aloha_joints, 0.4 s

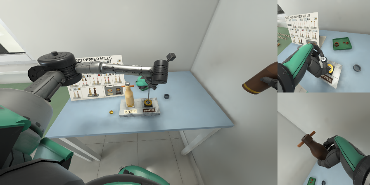R joints -18 57 26 140 28 -38 123, 486 -268 352, 70 70 -14, 71 -70 0, 47, tips 15 14 124, 21 75 125, 4 75 125, -13 73 121, -28 90 109. L joints 90 38 -91 115 48 -108 148, 501 130 187, 35 -14 -93, -36 -93 1, 11, tips 17 -28 107, 18 -64 108, 6 -44 67, -10 -41 59, -21 -41 53. Torso joints 292. Base. Head 21 40. Camera 113 31 530, 66 28 -70, 36 -93 -3
[1.579, 0.664, -1.588, 2.006, 0.836, -1.876, 2.582, 0.12, 0.017, -0.028, 0.107, 0.018, -0.064, 0.108, 0.006, -0.044, 0.067, -0.010, -0.041, 0.059, -0.021, -0.041, 0.053, -0.307, 0.994, 0.458, 2.449, 0.492, -0.661, 2.146, 0.49, 0.015, 0.014, 0.124, 0.021, 0.075, 0.125, 0.004, 0.075, 0.125, -0.013, 0.073, 0.121, -0.028, 0.090, 0.109, 0.292, 0.000, 0.000, 0.000, 0.373, 0.701]

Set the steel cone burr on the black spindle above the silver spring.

[1.546, 0.665, -1.609, 2.000, 0.799, -1.853, 2.596, 0.09, 0.017, -0.029, 0.105, 0.018, -0.061, 0.107, 0.006, -0.044, 0.067, -0.011, -0.042, 0.059, -0.021, -0.041, 0.053, -0.305, 0.995, 0.457, 2.449, 0.491, -0.662, 2.147, 0.33, 0.016, 0.032, 0.121, 0.021, 0.064, 0.124, 0.004, 0.070, 0.124, -0.013, 0.070, 0.121, -0.028, 0.090, 0.109, 0.292, 0.000, 0.000, 0.000, 0.372, 0.701]
